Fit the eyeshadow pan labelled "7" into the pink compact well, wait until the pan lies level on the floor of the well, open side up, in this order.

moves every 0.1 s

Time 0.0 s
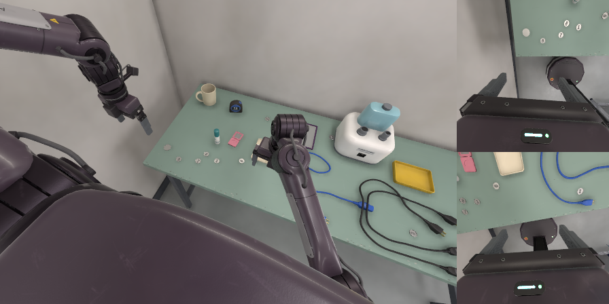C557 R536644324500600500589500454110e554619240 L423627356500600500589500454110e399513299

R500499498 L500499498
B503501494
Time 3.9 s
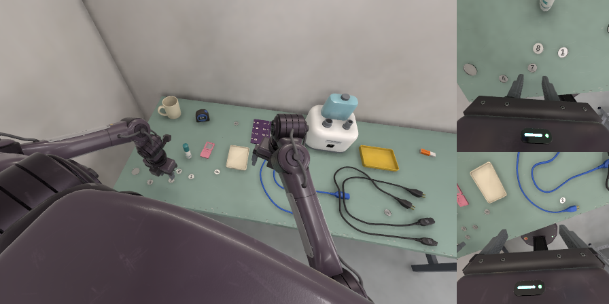C557 R536644324500600500589500454110e554619240 L437686339500600500593500464038e391580292

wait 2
L500498498
L500497498
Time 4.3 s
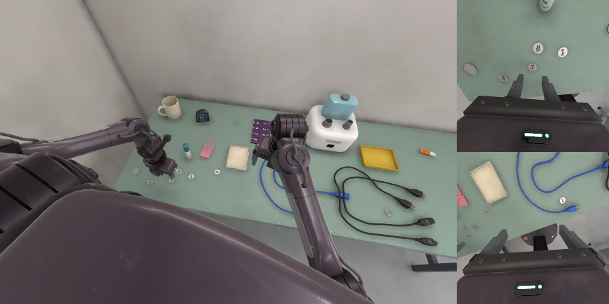C557 R536644324500600500589500454110e554619240 L437685338500600500593500464038e391579292

hold
hold
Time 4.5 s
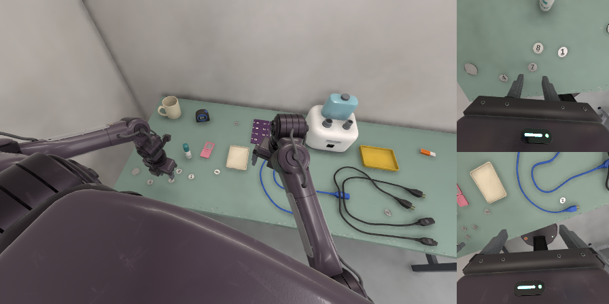C557 R536644324500600500589500454110e554619240 L437685338500600500593500464038e391579292

hold
L501511501
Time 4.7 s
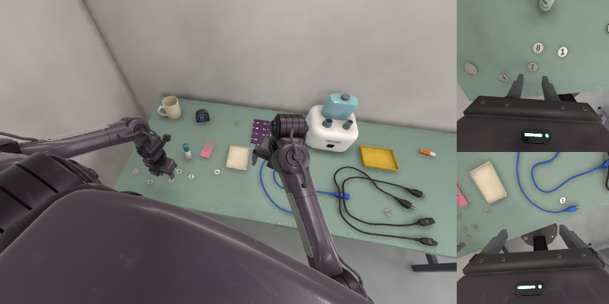C557 R536644324500600500589500454110e554619241 L437686339500600500593500464038e391579292

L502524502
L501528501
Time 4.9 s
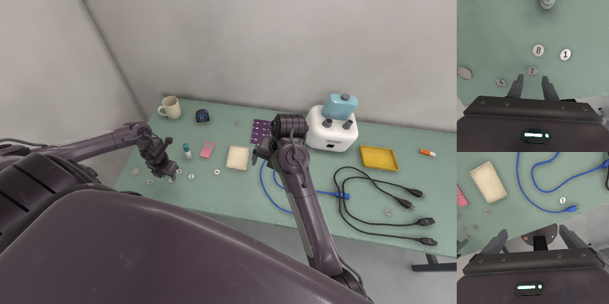C557 R536644324500600500589500454110e554619241 L438692339500600500593500464038e393584291

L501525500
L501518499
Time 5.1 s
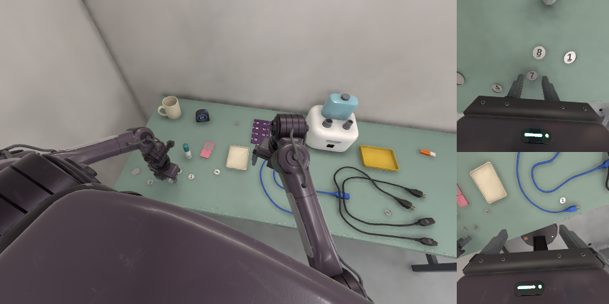C557 R536644324500600500589500454110e554619240 L438698339500600500593500464038e395588291

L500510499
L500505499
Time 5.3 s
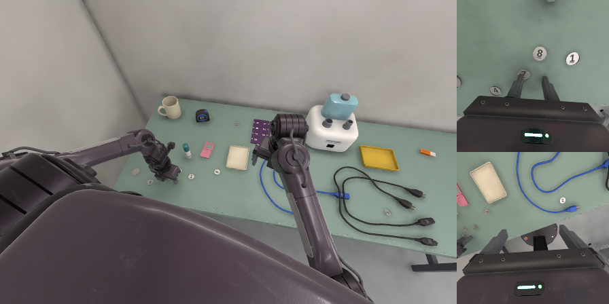C557 R536644324500600500589500454110e554619240 L438699340500600500593500464038e396590291

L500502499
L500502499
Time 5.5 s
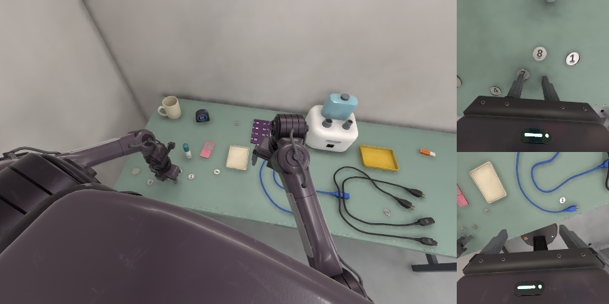C557 R536645324500600500589500454110e554619241 L437699340499600501593501464038e396590291

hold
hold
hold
